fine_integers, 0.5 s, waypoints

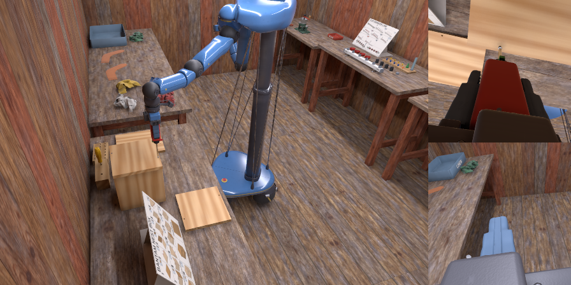R 406 -564 498, 67 -69 -27, -72 -70 0, 0. L 256 861 419, 0 2 -100, 60 -80 -1, 46. Base. Camera -384 1986 1300, 23 -77 -60, -95 -30 2
40606,-56444,49792,20123,-8570,15285,0,25623,86131,41889,-29670,-9834,-25,4604,0,0,0

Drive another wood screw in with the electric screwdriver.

40608,-56438,49696,20119,-8556,15279,0,25502,85797,40776,-29823,-9871,110,3632,2,17,1
